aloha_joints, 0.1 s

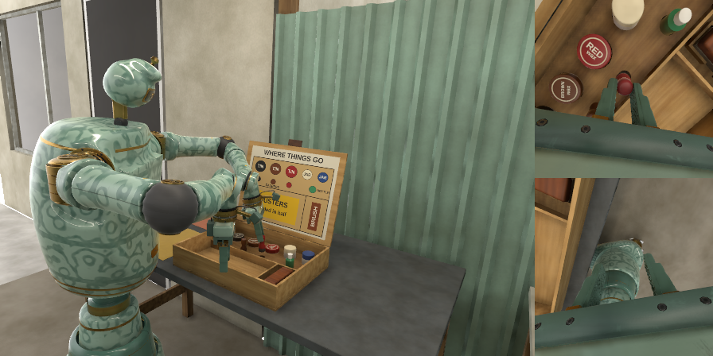R joints 100 39 -98 124 118 -100 113, 385 -134 160, 1 0 -100, 5 -100 0, 53. L joints 94 46 -105 116 90 -83 94, 472 186 99, 25 -2 -97, -10 -99 0, 20. Torso joints 321. Base. Camera 496 -987 599, -1 97 -23, 100 2 4
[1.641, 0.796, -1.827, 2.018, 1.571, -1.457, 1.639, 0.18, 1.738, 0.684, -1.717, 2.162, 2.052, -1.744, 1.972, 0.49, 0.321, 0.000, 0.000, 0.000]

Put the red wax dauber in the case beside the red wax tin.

[1.637, 0.794, -1.828, 2.016, 1.566, -1.455, 1.639, 0.13, 1.738, 0.684, -1.717, 2.162, 2.052, -1.744, 1.972, 0.49, 0.321, 0.000, 0.000, 0.000]
